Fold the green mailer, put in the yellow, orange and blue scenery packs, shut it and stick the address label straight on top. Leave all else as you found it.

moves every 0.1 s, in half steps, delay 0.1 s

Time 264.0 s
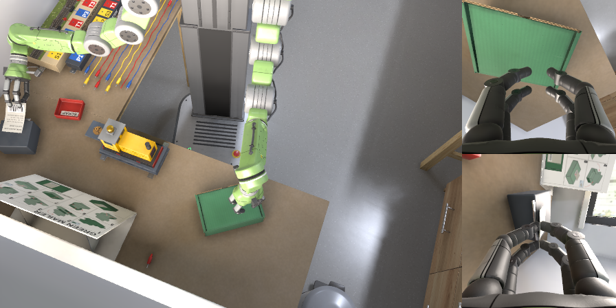C567 R304838437494542410497409458000t518496646i518508646m482506646r482495645e385804488 L519831343499600495590503544023t518520647i518480647m482480646r482520647e528790419

R502438518500506500500 L508496497e498500490
R503460514 L503498503500502500500e499502496
Le499500498
R501498504498500501500
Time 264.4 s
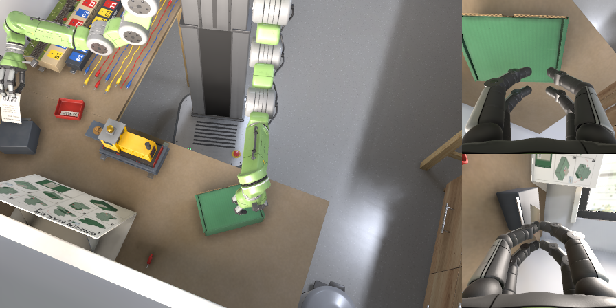C567 R304825441489543410495410457000t518496646i518508646m482506646r482495645e387803489 L521830342500600499597500526023t518520647i518480647m482480646r482520647e529789416

hold
hold
hold
hold
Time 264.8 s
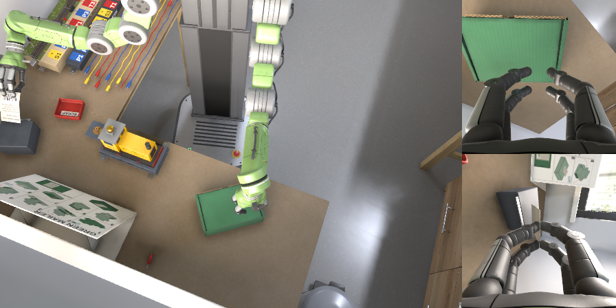C567 R304825441489542410495409458000t518496646i518508646m482506646r482495645e387803489 L521830342500600499597500526023t518520647i518480647m482480646r482520647e529789416

hold
L503498501
hold
hold
hold
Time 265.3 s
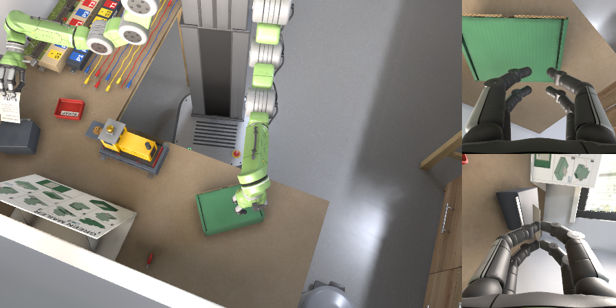C567 R304825441489542410495409458000t518496646i518508646m482506646r482495645e387803489 L521830342500600499597500526023t518520647i518480647m482480646r482520647e529789416

R513458489500498500500i500483492r500511495
R527426473500494500500
R549432448500488500500
R567466425500484500500e525516470
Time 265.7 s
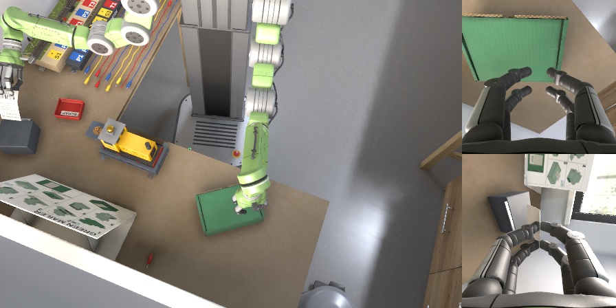C567 R307816438491543410496410458000t518496646i518508646m482506646r482495645e388803488 L521830342500600499597500526023t518520647i518480647m482480646r482520647e529789416

R575486413498482501500e532522465 L503500501
R575490413497480499500e531518468
R578490415497480499500e529514468
R581490418498480501500
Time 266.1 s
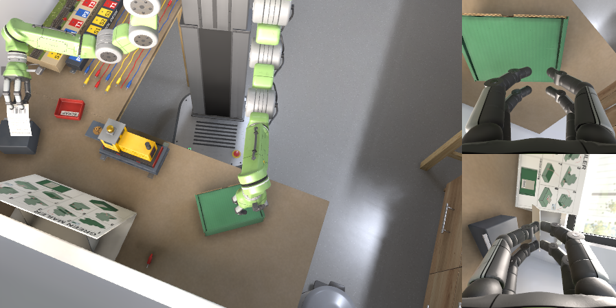C567 R322813420502542409501409458000t518496646i518508646m482506646r482495645e394806482 L521830341500600499597500526023t518520647i518480647m482480646r482520647e529789416

R584490421498482501500
R585492423499484498500
R587494424499484498500
R588494426498484501500
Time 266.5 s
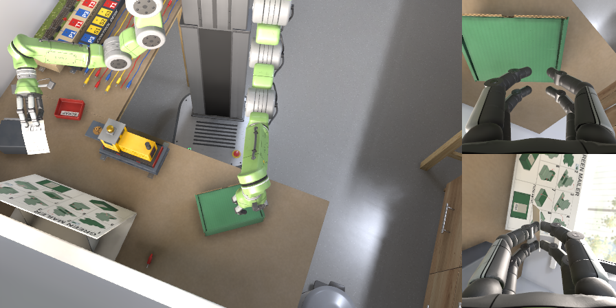C567 R337811405512542410505409458000t518496646i518508646m482506646r482495645e401809476 L521830342500600499597500526023t518520647i518480647m482480646r482520647e529789416

R591494429498484501500
R592494431499484498500
R593494435499486498500
R596494436500488500500
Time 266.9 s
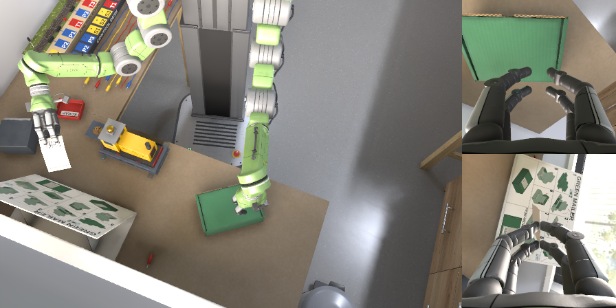C567 R358810388523542412510409459000t518496646i518508646m482506646r482495645e409811472 L521830342500600499597500526023t518520647i518480647m482480646r482520647e529789416

R599496439498488501500
R602496440498490501500
R603498444499490498500i500483491
R603498448499492498500
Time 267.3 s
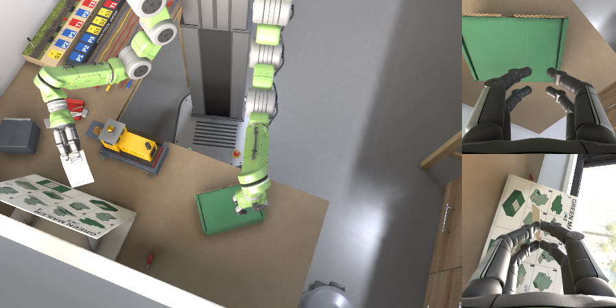C567 R375810376528542414513409460000t518496646i518508646m482506646r482495645e417813470 L521830342500600499597500526023t518520647i518480647m482480646r482520647e529789416

R604498452498494501500
R606500453498494501500
R608500457
R609502461500496500500
